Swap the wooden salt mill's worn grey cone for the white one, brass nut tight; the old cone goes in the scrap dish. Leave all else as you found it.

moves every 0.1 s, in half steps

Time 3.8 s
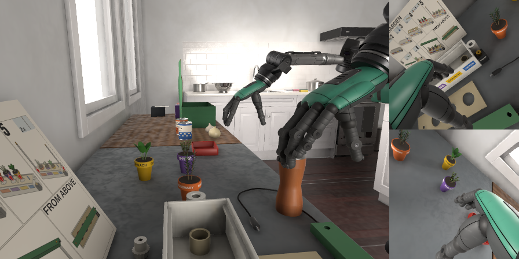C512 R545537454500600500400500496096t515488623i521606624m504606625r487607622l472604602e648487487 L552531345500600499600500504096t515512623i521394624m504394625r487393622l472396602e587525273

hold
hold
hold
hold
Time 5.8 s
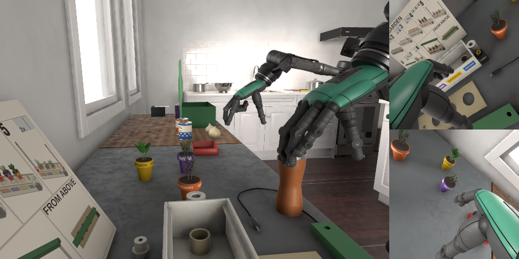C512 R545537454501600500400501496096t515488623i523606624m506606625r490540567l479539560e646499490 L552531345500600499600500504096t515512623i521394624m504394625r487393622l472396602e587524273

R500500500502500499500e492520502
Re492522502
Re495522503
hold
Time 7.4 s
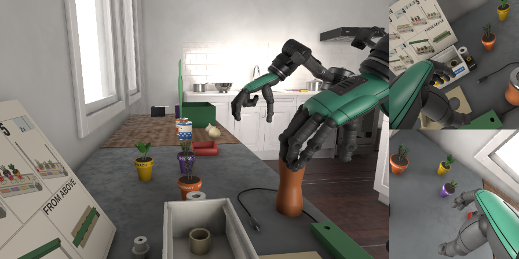C512 R548531437495600501401495516073t515502624i524588626m506592625r490540566l479539560e636506489 L552533348501597526600498501077t515499624i521408625m504407625r488407622l472406607e592530267

R516462395498536501500t500513500i500489500m500488500 L497516514548504499500t500499500m500501500r500501500l500499500
R516462395498536501500t500514500i500489500m500488500 L499518514550504498500t500495500i500502500m500501500r500501500l500501500
R517462394498536501500t500511500i500495500m500489500e387426444 L500520512550504498500t500481499i500510500m500506500
R516464392498534501500t500503500i500496500m500495500e391420428 L499522510548502499500t500501500i500499500m500501500e567546469
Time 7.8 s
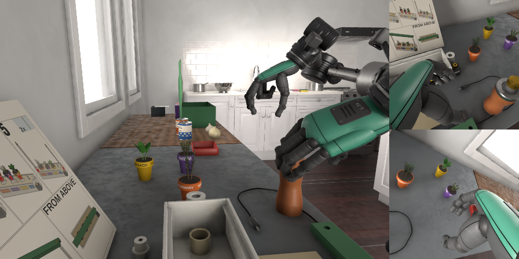C512 R551523415495600503409494540046t515517624i524577626m506578625r490540566l479539560e615493482 L552537353504582557600497497062t515488625i521413626m504410625r488408622l473407608e604542260

R516468392497534499500t500502500m500496500e400418411 L500522512547502497500t500504500i500499500m500501500r500502500l500502501
R516478392497534499500t500503499i500496499m500498499r500500499e416410396 L500522512548504499500t500510500m500499500r500501500
R517496394499534498500t500499500i500499500m500499500e438402386 L500526512548504499500
R517514401500532500500t500502500i500498500m500498500e457408383 L500528512548504499500r500499500l500499500
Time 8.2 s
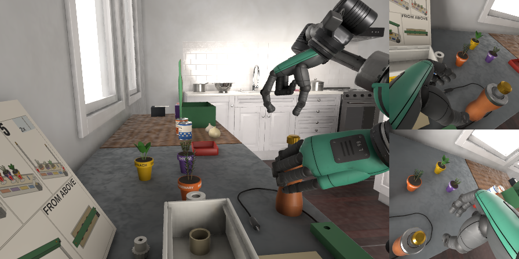C512 R554520396496600503419495559041t515518624i524574625m506575625r490540566l479539559e597475462 L552540356507561579600497494072t515496625i521410626m504409625r488409622l473409608e618551256

R513524422500528500500t500500501i500501500m500500501e472432400 L500526512548504499500
R509530445498522501500t500501500e484456423 L501526513548504499500
R505528466497514499500e491476450 L500526516547502497500
R504520479499508498500e495484468 L501526518547504497500
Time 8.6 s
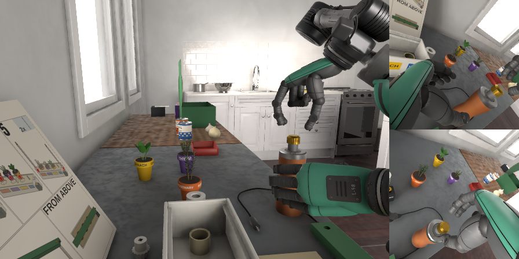C512 R556525383497600504431495572042t515518624i524575625m506575626r490540566l479539559e593464445 L553545360511527596599498489073t515497625i521410626m504409625r488409622l472408608e630558257

R503510489499504498500 L502528515548504499500
L500526512544502499500
L500516507525500499500
L499504503509500499500
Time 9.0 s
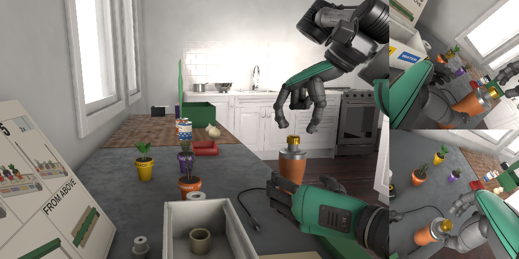C512 R556526382497600504432495573042t515518624i524575625m506575626r490540566l479539559e592463442 L553548362513503599599500487073t515497625i521410626m504409625r488409622l473408608e637565263

hold
R500498500
L506498510
L516502537
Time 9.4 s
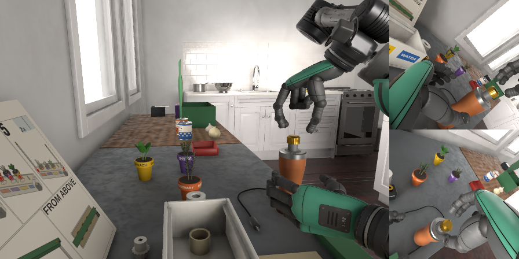C512 R556526382497600504432495573042t515518624i524575625m506575626r490540566l479539559e592463443 L553548363513503599599500487073t515497625i521410626m504409625r488409622l473408608e637565263

L523506568
L523506591497500499500
L518502599t500498500i500503500m500504500r500504500l500504501
L514500592t500492500i500508500m500510500r500509500l500509501
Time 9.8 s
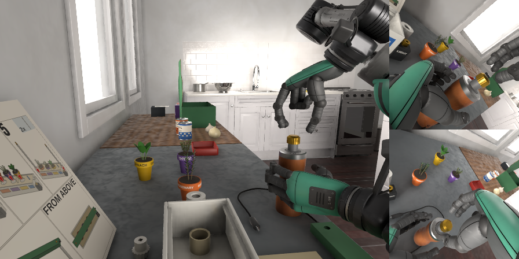C512 R556526382497600504432495573042t515518624i524575625m506575626r490540566l479539559e592463443 L558549382513504599599500487070t515496625i521411626m504411625r488411622l473411609e633570272

L511500580t500490500i500511500m500512500r500512500l500512501
L509500562t500490500i500511500m500512500r500512500l500509499
L507500543500500500500t500491500i500512500m500512500r500512500l500509499
R500500500 L504500521t500491500i500512500m500512500r500512500l500511500
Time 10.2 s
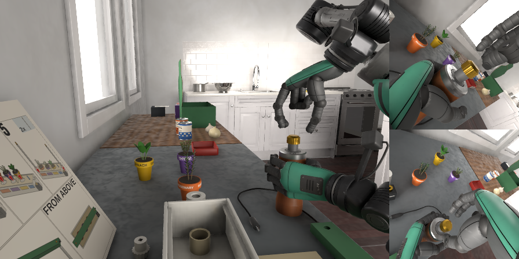C512 R556526382497600504432495573042t515518624i524575625m506575626r490540566l479539559e592463443 L559549393513504599599500487043t515484625i521426626m504427625r488426622l473424609e633576285

Lt500490500i500513500m500512500r500512500l500512500
Lt500489500i500498500m500512500r500512500
Lt500488500m500508500r500511500l500496500
Lt500501500m500506500r500505500
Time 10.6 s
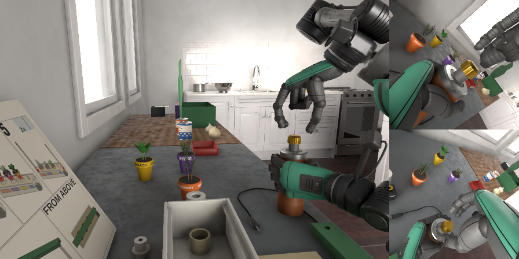C512 R556526382497600504432495573042t515518624i524575625m506575626r490540566l479539559e592463443 L559549393513504599599500487024t516473625i521427626m504440626r488441622l473429609e633576286

Lt500494498i500509499m500501499r500502500l500501500
Lt501485495i500518497m500502498l500501500
Lt502473490i499520495m500504497
Lt502476491i499512497m500505498l500502500
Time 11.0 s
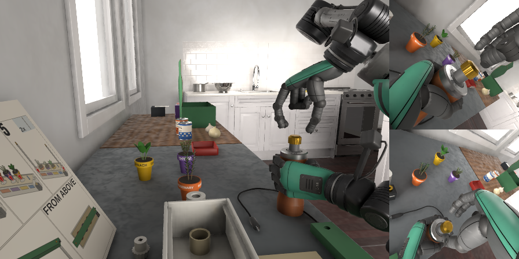C512 R556526382497600504432495573042t515518624i524575625m506575626r490540566l479539559e592463443 L559549393513504599599500487009t516465622i521439623m504444623r488441622l473429609e633576287

Lt502480493i500508498l500504500
Lt501484495
L500500500l500504499
L500502500
hold
L500504500
L500506500
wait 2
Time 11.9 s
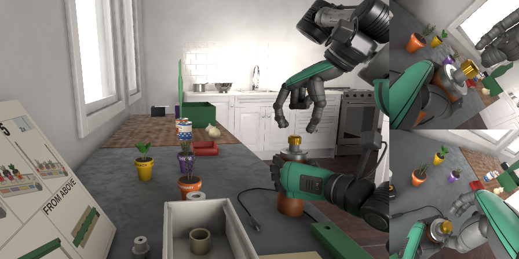C512 R556526382497600504432495573042t515518624i524575625m506575626r490540566l479539559e592463443 L559549393513504599599500487008t517465622i521438624m504447623r488441622l473433608e633576286

R501512502t500501500m500498499
R505526504498500501500t500505500i500498500m500496499r500500499l500500499
R506530506t500501500i500499500m500499500r500500501l500499500
R504526507t500504500i500498500m500498500r500500499l500499500
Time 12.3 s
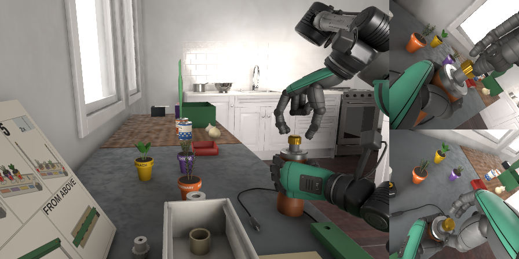C512 R556530383497600503432495573038t515521624i524574625m506573625r490540565l479539559e592464443 L559549393513504599599500487008t517465622i521438624m504447623r488441622l473433608e633576286

R502520503t500501500r500500501l500500501
R500516500t500507500i500493500m500492500
Rt500511500i500489500m500488500
Rt500511500i500489500
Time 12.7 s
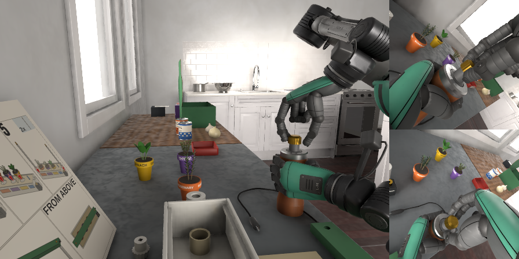C512 R557534383497600503432495573025t515527624i524568625m506567626r490540566l479539560e591466443 L559549393513504599599500487008t517465622i521438624m504447623r488441622l473433608e633576286

Rt500502499i499500500m500499499r500500499l500500499
Rt501508496i499498498m500496496r500500497l500500497
R502500499500492500500t502517493i498494497m500492495l501500497 Lt499484495i499508498l500502500
R500500500500450500500i499492497r500500497e521506543
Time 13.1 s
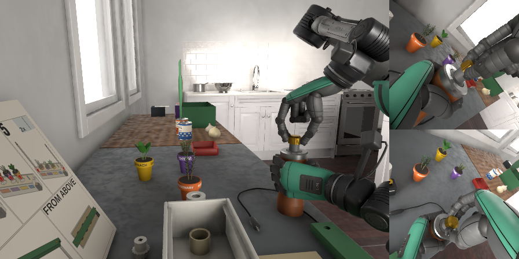C512 R557534383497600503431495572020t516532623i524567625m506566625r490540564l479539557e591466444 L559549393512504599599500488008t517465622i521438624m504447623r488441622l473434608e633576286

R499498503502406499500t501517495i499489497m500489496r500500497l501501497
R500498504503380501500e557546622
R499498503501376502500i499490498m500490497r500500497
R501498502502380499500i499491498r500500497l500500498
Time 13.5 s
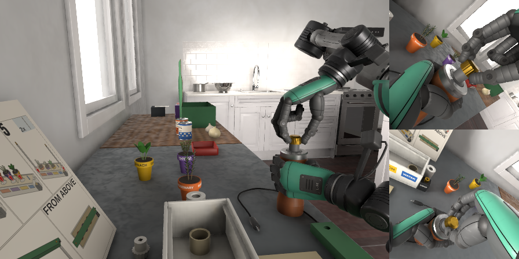C512 R557534384495600500400495504019t516531623i524565625m506565625r490540561l479540555e601474465 L559549393512504599599500488008t516465622i521439624m504447623r488441622l473434608e633576286

R500498500502386499500l500500498e563574586
R500500500502394499500r500501497l500500498
R500500500500402500500
R500500500500404500500
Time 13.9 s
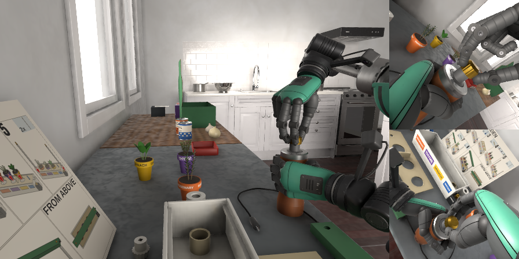C512 R557534384497600498419496441019t515531623i524564625m506565625r490541558l479540553e611488479 L559549393512504599599501488008t516465622i521439624m504447623r488441622l473434608e633576286

R500500500500404500500t502518494r500501499l500501499
R501500497502402499500e468536494
R501500497502396499500e446546477
R501500497501384497500i498493498r499501499l500501499
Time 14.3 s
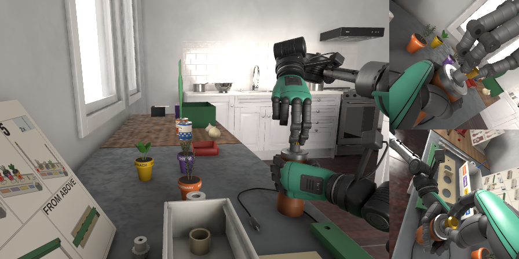C512 R557533384499600496484496401019t515531624i524564625m506565625r490542557l478541551e606495477 L559549393512504599599501488008t516465622i521439624m504447623r488441622l473434608e633577286

R502500499501376497500
R502498496502372499500
R502498496500394500500t501511497i499496499m500495498e430498428
R503500498501440497500t500501500i500499500m500499500
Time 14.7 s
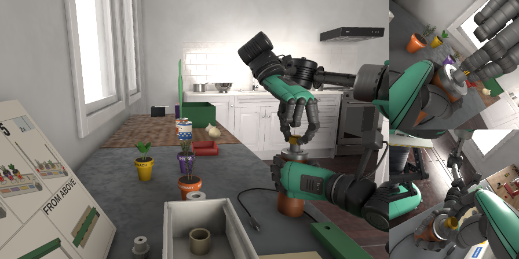C512 R556533383502600495561495421019t516530624i523564625m506564625r490542556l478542551e590498464 L559549393512504599599501488008t516466622i521439624m504447623r488441622l473434608e634577287

R504500500502480499500t499500500i501501500m500502500r501500500
Rt499500499i501502500m500503500
Rt500500499i500503500m500503500
Rt500500499i500504500m500503500
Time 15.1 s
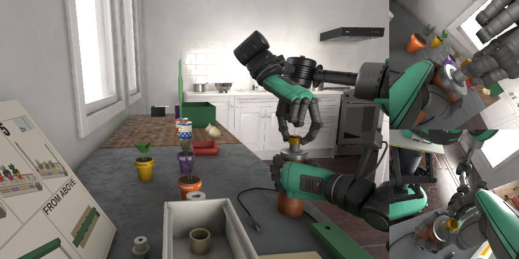C512 R557533384503600496568495427026t515526624i524566625m506566625r491542556l478542551e588498463 L559549393512504599599500488008t516466622i521439624m504447623r488441622l473434608e633576286

Rt500499499m500504500
R503500501502522499500m500503500
R501500502500570500500i500501500 Lt499485496l499502500
R501498502501610502500
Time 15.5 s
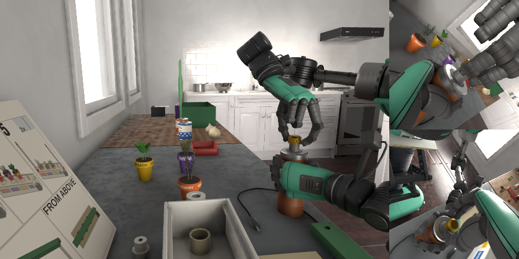C512 R557534383503600496551495414031t515524623i524569625m506570625r491542556l478542551e592498467 L559549393512504599599500487008t516466622i521439624m504447623r488441622l473434608e633576286

R501498502499626503500t501501500e588490575
R502498499497622502500t500500501i500501500r500498503l501498502
R502498499497612502500t500499501r499498506l500499503
R500498500497606502500i500502500m500501500l500498506
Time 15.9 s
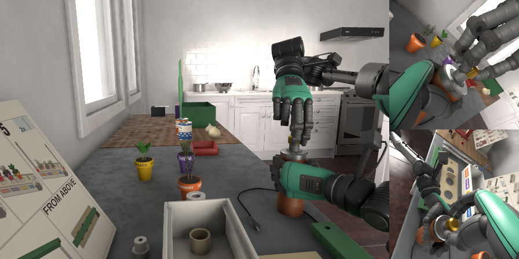C512 R557533384499600496470496405031t515524624i524569625m506570625r491540559l478540552e607496479 L559549393513504599599500487009t516466622i521439624m504447623r488441622l473434608e633576286

R500498500498602501500t500499500l500499503
R499498498498602501500r500500502l501498503e499470494
R499498498498604501500t500499500r500500502l501499503
R499498498499610503500r500500502
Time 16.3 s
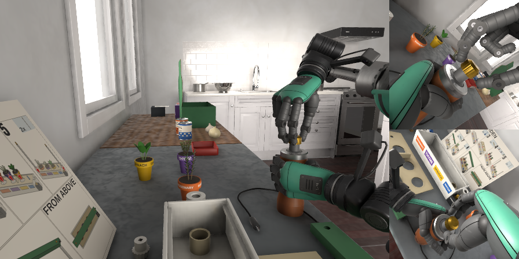C512 R557533384497600497420496441033t515523624i524571625m506571625r490540563l479539556e608491478 L559549393512504599599500487009t516466622i521439624m504447623r488441622l473434608e633577286

R501498497499614503500r500500502e430438428
R500498496498620501500r500500502l500500501
R498500497498626501500t500503500i500498500m500497500e421432384
R499502498500626500500t500508500i500492500m500491500e443418366
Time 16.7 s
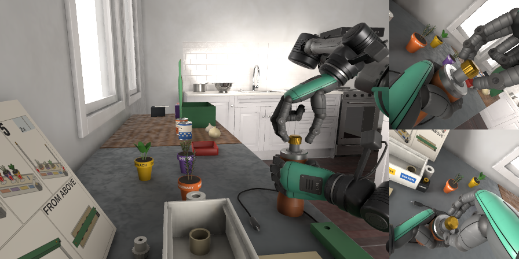C512 R557533383496600500405496530033t515523624i524571625m506571625r490540565l479538559e593479460 L559549393512504599599500487009t516466622i521439624m504447623r488441622l473434608e633576286

R502500499502612499500t500511500i500490500m500489500e477406376
R502498499504568500500t500499500i500500501m500501500
Rt501500499i499502499m500500498r500500499l500501500
R502502503501504497500t501506497i499500498m500497497r500500497l501501498
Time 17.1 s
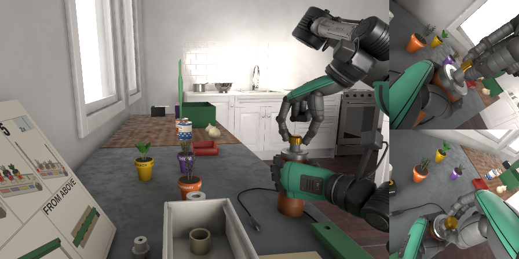C512 R557533383496600504432494573025t515528624i524568626m506569625r490540565l478539559e590467444 L559549393512504599599501488009t516466622i521439624m504447623r488441622l473434608e633576286

Rt501511497i499496498m500494497l501501497
Rr500500497
R500498500502486499500t500508498i499495499m500495499r500500497l501500498e510494508
R498498501502442499500i499494499m500494499l500500498
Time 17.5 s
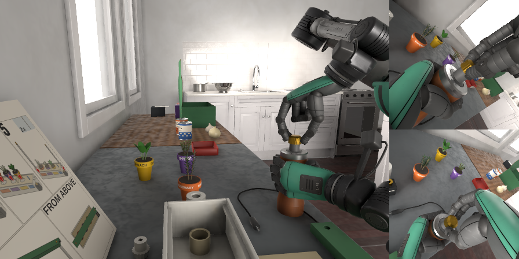C512 R557533383497600503430495571020t516532623i524567624m506567624r490540562l479540556e590467445 L559549393512504599599500488009t516466622i521439624m504447623r488441622l473434608e633576286

R499498503502398499500t500508498r500500497l500500498
R499498505500378500500t501509498l500500498e561552624
R498500504501376502500r500501497l500501498
R498500501503382501500t501511497m500494498l500501498
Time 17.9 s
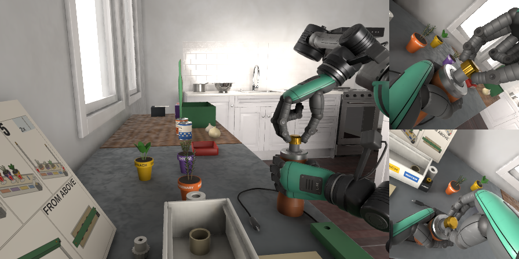C512 R557533384496600500400496500020t515531623i523566624m506565625r490540559l479540553e601476467 L559549393512504599599500488009t516466622i521439624m504447623r488441622l473434608e633576286

R498500501503388501500e562572579 Lt498485496i500506499l499503500
R498500501502394499500
R498500501502398499500r500501499l500501499
R498502501500400500500
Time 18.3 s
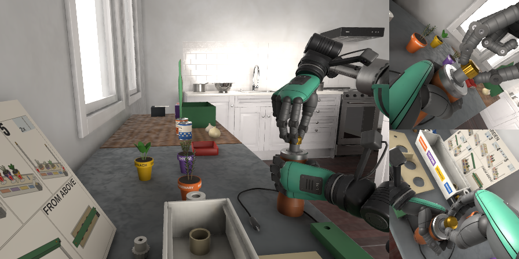C512 R557533384497600497427496431020t515531623i523566624m506565625r490541557l478541552e611489479 L559549393512504599599501488010t515467622i521438624m504447623r488441622l473435609e633576286

R498500501500402500500
R497500499500402500500r500501499e462538488 Le502498499
R497500499502394499500e441544472
R497502499501382497500
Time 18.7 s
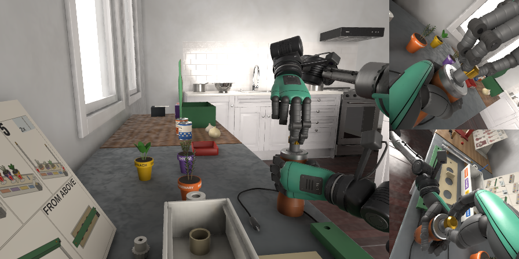C512 R556533384499600496489496401020t515531623i523566624m506565625r490542556l478542551e604497477 L559549393512504599599501488010t515467622i521438624m504447623r488441622l473435609e633576286

R499500498501374497500
R499500498502372499500t501511497m500495498r499501500e414506419
R500500500500408500500t500505499i500498500m500498500r500501500
R502500499502458499500t500499500i500501500m500501500r500499500
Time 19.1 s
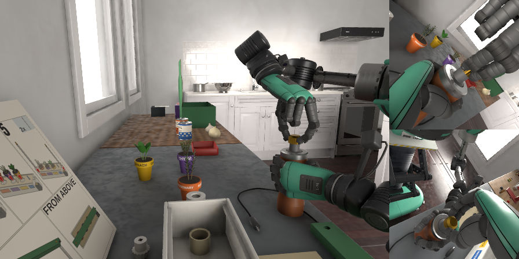C512 R556533384503600495564495423020t515530623i524566625m506565625r490543556l478542551e589499463 L559549393512504599599501488010t515467623i521438624m504447623r488441622l473435609e633576286

R503500501502524499500i500501500r500499500
R503500501503582501500t500499500i500502500m500502500e553496557
R504500502501616502500t500499500i500503500m500503500
R504500502499626503500t500498500i500503500e588488573
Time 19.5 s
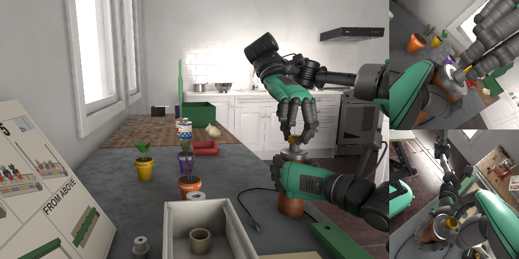C512 R556533384501600496526496403025t515528624i524568625m506567625r490542556l478542551e597499472 L559549393512504599599501488010t515467623i521438624m504447623r488441622l473435609e633576286

R503498501497622502500i500501500
R502496499497612502500t500497500m500502500r500500502l500499502 Lt500484495i500507498l499503500
R501498497497604502500t500497500i500501500r500499506l500499503
R501498497498602504500i500501501 L500504500501500497500
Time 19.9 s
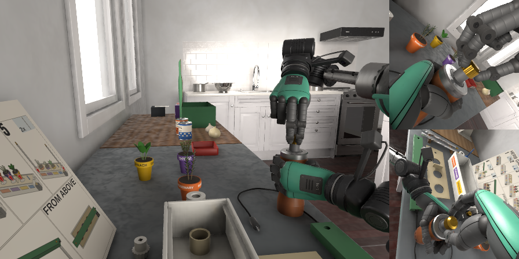C512 R556533384498600496448496414030t515525624i524569625m506570625r490541559l478541553e609496480 L559549393512504599599501488009t515466622i521439623m504447623r488441622l473435609e633576286

R501498497498602504500t500498501r500499503l501499505e494468490
R501498497498606501500i500501501m500501501r500500502
R501498497498610501500r500500502l501499504
R501498497498616501500r500500502e426438421
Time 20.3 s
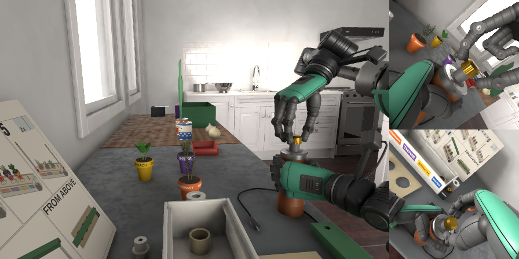C512 R557533384496600498404496472033t515523625i524571626m506571626r490541563l479540558e603489474 L559549393512504599599500488009t515466622i521439623m504447623r488441622l473435609e633576286

R501498497498622501500r500500502
R501498497500626500500t500507500i500493500m500494500r500500502l500500501e423432381
R501500495502626499500t500511500m500488500e449410365
R502500496503600501500t500506500i500493500m500494500e481412388
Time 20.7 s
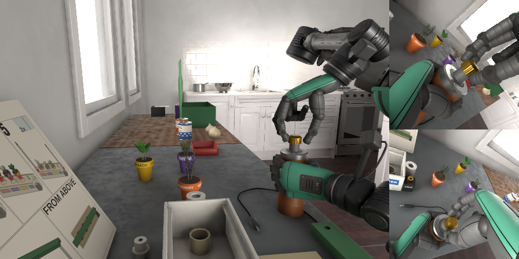C512 R557533383496600501417496556023t515528625i524566626m506567626r490541565l479539559e590474452 L559549393512504599599500488009t515467622i521439623m504447623r488441622l473435609e633576287

R503498501503552501500t500505500i500498499m500499499
R502500503502516499500t501504499i499496499m500495498
Rt501510497i499493498m499492497r500500498l500500498
Rt501514495i498490497m499489496r500500497l501500497
